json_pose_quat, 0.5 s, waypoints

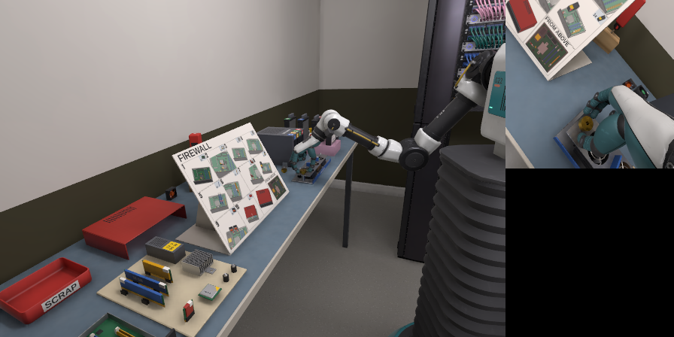R 570 -284 54, 0 1 -100, 100 5 0, 34, tips 15 23 124, 24 71 125, 7 72 125, -10 41 64, -22 40 58. Base. Camera 563 857 479, 18 -92 -34, -98 -16 -6
{"arm": {"position": [0.570, -0.284, 0.054], "rotation": [0.000, -0.688, -0.726, -0.003], "gripper": 0.034, "thumb": [0.015, 0.023, 0.124], "index": [0.024, 0.071, 0.125], "middle": [0.007, 0.072, 0.125], "ring": [-0.010, 0.041, 0.064], "little": [-0.022, 0.040, 0.058]}, "base": [0.000, 0.000, 0.000]}

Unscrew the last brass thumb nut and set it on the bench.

{"arm": {"position": [0.571, -0.283, 0.053], "rotation": [0.001, -0.974, -0.227, 0.001], "gripper": 0.032, "thumb": [0.015, 0.025, 0.124], "index": [0.024, 0.068, 0.125], "middle": [0.007, 0.069, 0.125], "ring": [-0.010, 0.040, 0.065], "little": [-0.021, 0.039, 0.060]}}
